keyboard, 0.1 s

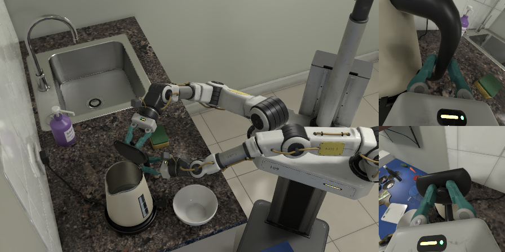R -178 980 821, -41 29 -87, -91 -6 41, 18. L -152 1154 870, -94 21 25, 26 0 97, 21. Camera 1276, 0 74 67, 100 0 0

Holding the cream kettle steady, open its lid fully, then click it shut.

R> d1 w2 x17 L> x21
